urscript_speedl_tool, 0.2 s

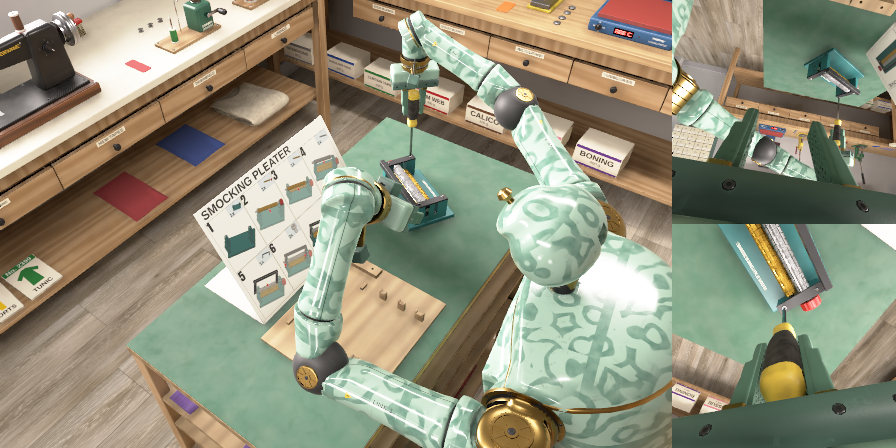R 162 865 1253, 2 100 0, -100 2 -9, 29. L 92 734 752, 46 69 56, -77 0 63, 50. Base. Camera 1097, -3 71 70, 100 4 0

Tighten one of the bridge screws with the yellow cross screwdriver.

speedl(in_tool([0.004, -0.004, 0.000, -0.03, -0.01, 2.08]), a=5) # right
rq_move(255) # right
speedl(in_tool([0.000, 0.000, 0.000, 0.00, 0.00, 0.00]), a=5) # left
rq_move(138) # left
set_base([0.000, 0.000, 0.00])
